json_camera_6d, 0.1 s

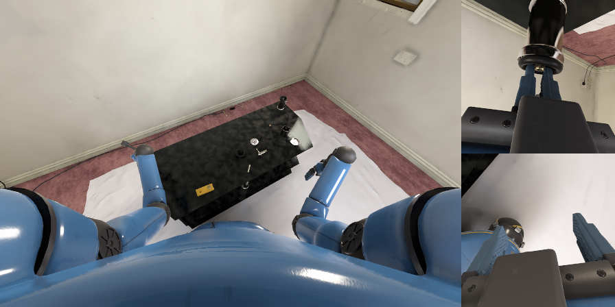R 450 125 801, 0 52 85, 100 0 0, 94. L -539 5 904, -60 5 80, -53 73 -44, 12. Base. Head 0 58. Camera 1318, 0 -52 -85
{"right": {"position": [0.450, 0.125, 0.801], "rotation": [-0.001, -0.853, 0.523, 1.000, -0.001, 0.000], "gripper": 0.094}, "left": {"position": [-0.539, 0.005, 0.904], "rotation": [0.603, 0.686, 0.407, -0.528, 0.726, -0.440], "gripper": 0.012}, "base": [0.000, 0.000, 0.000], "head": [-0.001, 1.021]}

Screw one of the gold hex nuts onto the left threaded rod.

{"right": {"position": [0.450, 0.125, 0.801], "rotation": [-0.001, -0.852, 0.523, 1.000, -0.001, 0.000], "gripper": 0.094}, "left": {"position": [-0.539, 0.005, 0.905], "rotation": [0.538, 0.762, 0.360, -0.655, 0.647, -0.391], "gripper": 0.000}, "base": [0.000, 0.000, 0.000], "head": [0.001, 1.021]}
